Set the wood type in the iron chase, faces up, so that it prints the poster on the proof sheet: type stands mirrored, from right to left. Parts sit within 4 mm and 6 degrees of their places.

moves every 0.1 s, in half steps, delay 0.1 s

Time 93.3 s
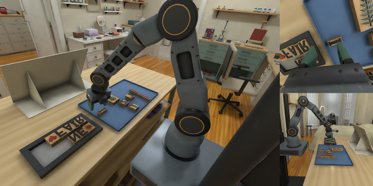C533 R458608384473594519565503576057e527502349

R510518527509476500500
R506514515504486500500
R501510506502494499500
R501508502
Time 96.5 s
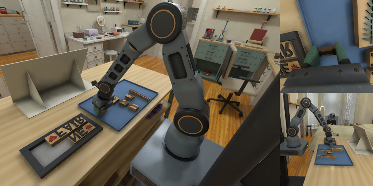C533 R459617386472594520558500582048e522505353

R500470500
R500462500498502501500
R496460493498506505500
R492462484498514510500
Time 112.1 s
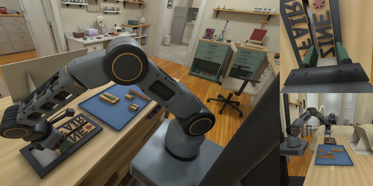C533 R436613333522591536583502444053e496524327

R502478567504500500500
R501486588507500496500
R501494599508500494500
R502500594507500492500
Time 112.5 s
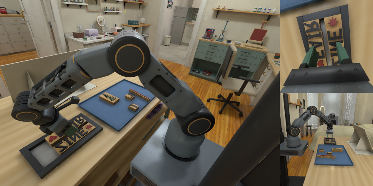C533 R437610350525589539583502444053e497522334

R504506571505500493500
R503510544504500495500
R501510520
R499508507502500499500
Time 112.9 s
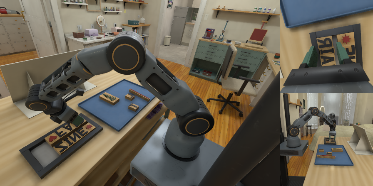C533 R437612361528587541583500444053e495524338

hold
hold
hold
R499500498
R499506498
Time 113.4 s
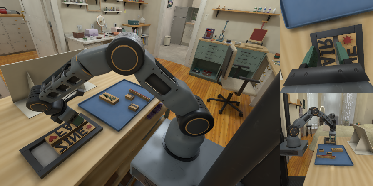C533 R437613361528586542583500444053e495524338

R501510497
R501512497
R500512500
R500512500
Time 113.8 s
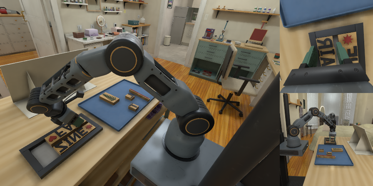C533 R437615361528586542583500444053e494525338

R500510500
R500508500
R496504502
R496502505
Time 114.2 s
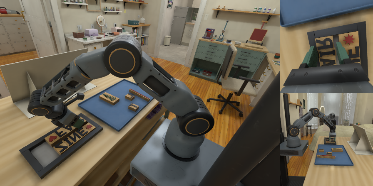C533 R437617361528586542583500444053e493527338

R496500505
R495500503
hold
hold
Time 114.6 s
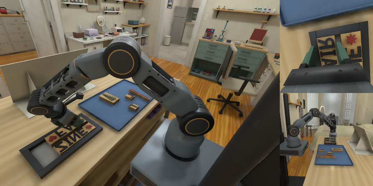C533 R436617361528586542583500444054e493527339

R500500500
R502498499
R502492499
R502484499
R501474502500506504500
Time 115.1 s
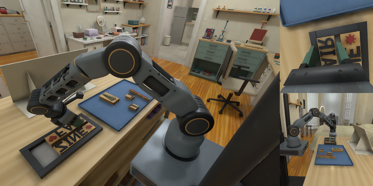C533 R436615361528586542582500443053e493526339

R503466505500512509500
R506464515502528521500
R508464523503546535510
R511466530501562540500
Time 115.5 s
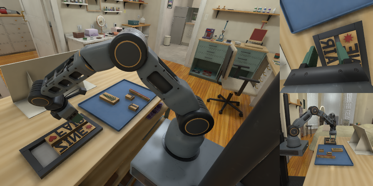C533 R437608364522590538568514428053e499520341

R516472534501576540500
R517480536501584540500
R516486539500586538500
R517492541498590535500
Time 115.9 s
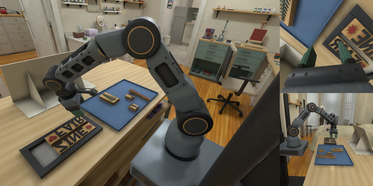C533 R441603372513595528508527404063e507513346

R519496540497592533500
R518498538497592533500
R516500539496592531500
R517500541494592528500
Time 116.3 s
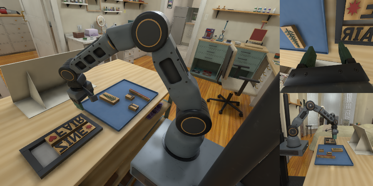C533 R445603381504598518432516429063e512510350

R517500541494592528500
R517500541494594528500
R517500541492594527500
R517500541491594525500
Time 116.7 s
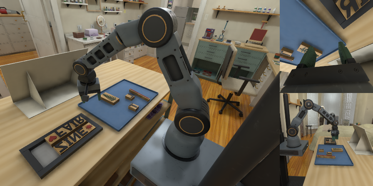C533 R449603390494599513400496492063e517508354

R517498541489596526500
R517498541488594524500
R517500541486594525500
R515500542486596525500
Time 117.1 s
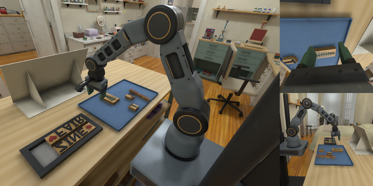C533 R453603398485598512417481552063e521507357

R518500543485596524500
R518500543484594525500
R516504543482592525500
R516508543481592524500
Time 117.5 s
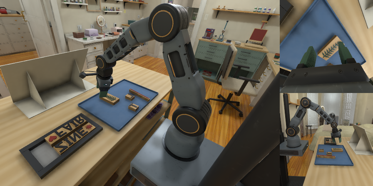C533 R457603407476596514477481595063e524506360

R517512541480590522500
R517516536481582519500
R514518531482568514500
R509520522487550509500
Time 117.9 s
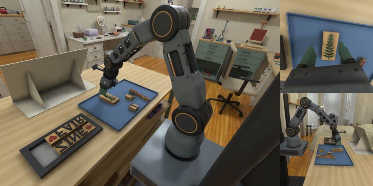C533 R460606415471594516538496592063e525507364

R506520515492532506500
R504518507495516503500
R502514504
R500506500
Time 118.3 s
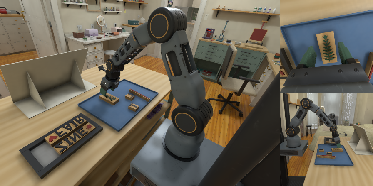C533 R461610418471594517552501585063e523509366

hold
hold
hold
R502508499
R502518499503500501500
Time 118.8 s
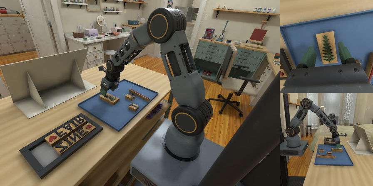C533 R461611417471594517552501585063e523509366

R502522499
R501522497
R502518499
R500514500
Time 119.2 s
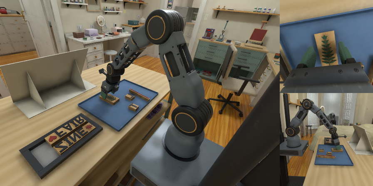C533 R461616417471594518552500585063e521510367

R500510500
R500508500
hold
hold
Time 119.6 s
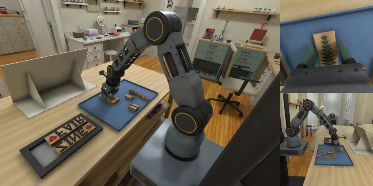C533 R461617417471594518552500585063e521511368

R500500500500500500460
R500500500500500500460
R500500500500500500460
hold
R500500500500500500460
R500500500500500500490
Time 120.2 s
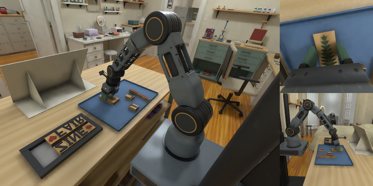C533 R461617417471594518552500585055e521511368

R500500500500500500490
R500500500500500500490
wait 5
R500490500
R500480500
R500468500
R499462498500498500500
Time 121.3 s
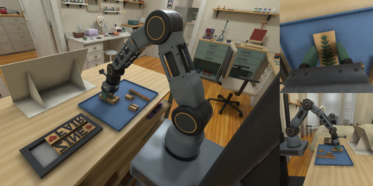C533 R461614417471594518552500585055e522509366

R494458489503490501500
R491456478506480499500
R483462459510464497500
R474468442510448497500
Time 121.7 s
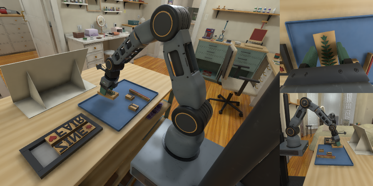C533 R458604410468593516533495594055e526506361

R468476427509436491500
R467484416506426486500
R466490410504420482500
R466496410502420483500
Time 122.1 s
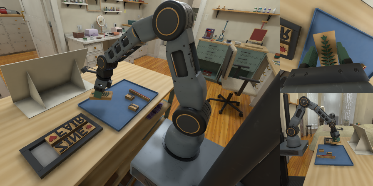C533 R452601395472596506485490598055e525504356

R466500410500418484500
R466500411499418485500
R466500411497418486500
R466500410496416488500
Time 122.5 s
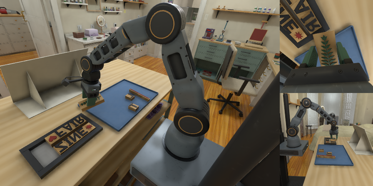C533 R444601375485598492429495570055e519507352

R468500410497418490500
R468500410495418491500
R467500413494418492500
R466502411492418493500
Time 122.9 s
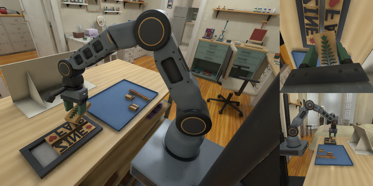C533 R437601356500599484401502515055e510511347

R467502413491418496500
R467504413489418497500
R468510415486420496500
R468514415486422496500
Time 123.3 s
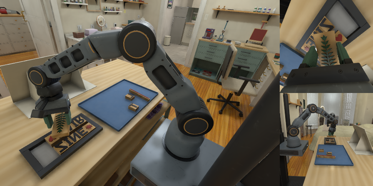C533 R429602334517596480415504448055e499519341

R471520425486432496500
R475524436486442496500
R483526455489458497500
R489524472494474497500
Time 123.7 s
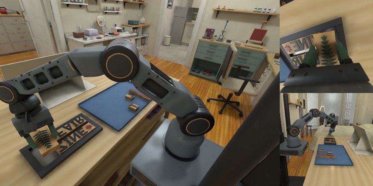C533 R424607323527594481439501420055e490531335

R495518487496488497500
R498514496
hold
hold
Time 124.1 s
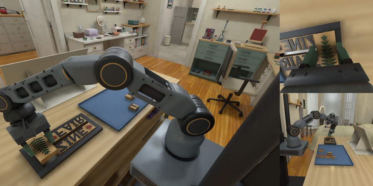C533 R423610321529594481444501417055e488534334

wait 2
R500500500
R502506499
R502510499501500502500
R500510500
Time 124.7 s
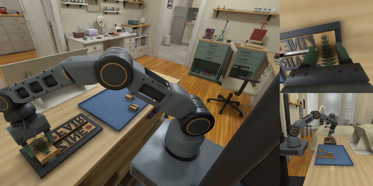C533 R424611321529594481444501417055e488534334

R500508500
R500510500
R501508502
R501508502
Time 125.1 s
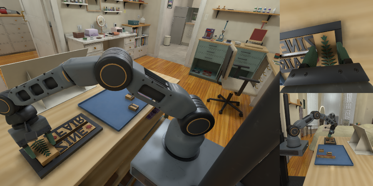C533 R423613321529594481444501417055e488535334

R501508502
R500510500
R500510500
R500510500
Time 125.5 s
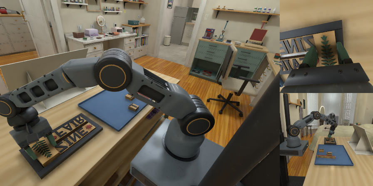C533 R424615321529594481444500417055e487535334

R500510500
R500508500
hold
R499500498
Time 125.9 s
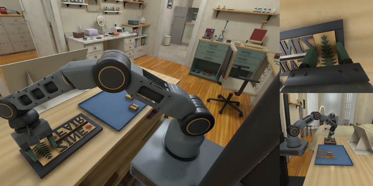C533 R424617321529594481444500417055e487536334

hold
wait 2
R500498500500500500510
R500498500500500500504
hold
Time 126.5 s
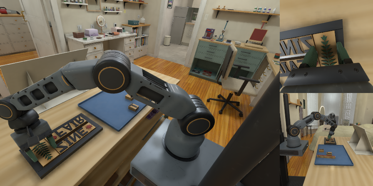C533 R423617321529594481444500417055e487536334

hold
hold
hold
R501496502
R501490502
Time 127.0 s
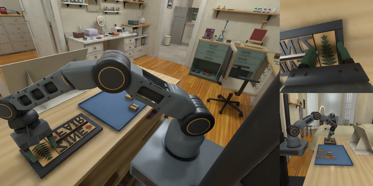C533 R423617321529594481444500417059e487536334

R504480503500502500500
R507468510500508500500
R519462526499520503500
R534460547500534504500
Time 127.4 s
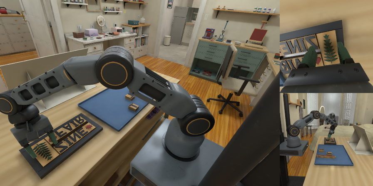C533 R426610325525594478435499424059e490530336

R552460568502548504463
R563464584500564500500
R571472596499574498500
R574480601501580497500
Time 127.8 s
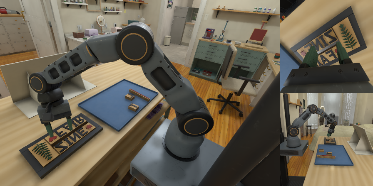C533 R439603341513595470410499457045e505515345

R575486603501582497500
R575492603502584499500
R576498605500588500500
R574500606500590500500
